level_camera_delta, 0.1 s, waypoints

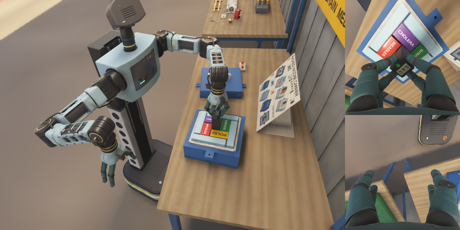R -273 729 474, 0 100 0, 51 0 86, 112, tips 19 -66 131, 19 66 131, -19 66 131, -19 -66 131. L 137 766 773, 0 100 0, 91 0 42, 15, tips 19 14 131, 19 -17 131, -19 -17 131, -19 16 131. Base. Camera 991, -7 70 71, 100 10 0

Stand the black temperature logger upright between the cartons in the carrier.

R500500500500500500500 L500548500501498499485t499493497i501513495m501513495r501488495 B500500500
